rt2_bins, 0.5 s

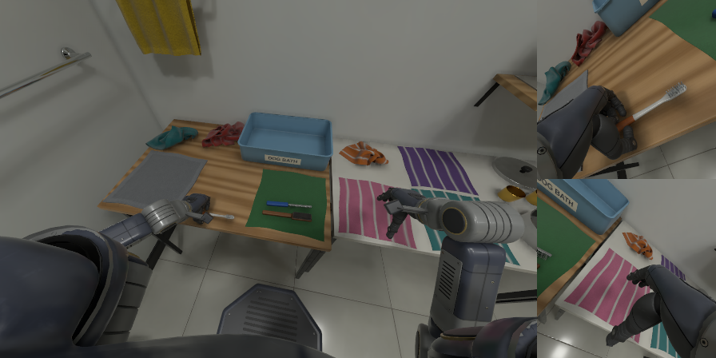R 400 -281 143, 0 0 -100, 100 -2 0, 96, tips 15 -12 123, 21 106 124, 4 106 125, -13 107 122, -28 104 102. L 375 305 -5, 0 0 -100, -100 -4 0, 9, tips 17 -30 106, 18 -64 107, 6 -44 74, -10 -40 66, -21 -39 60. Base. Head 10 52. Camera 106 13 617, 61 11 -79, 17 -98 0

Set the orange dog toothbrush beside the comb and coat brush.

0 128 128 128 128 128 128 0 128 128 128 128 128 128 128 128 128 128 128 128 128 128 128 128 128 128 128 128 128 251 128 125 128 128 133 128 128 128 128 128 128 128 128 128 128 128 128 128 128 128
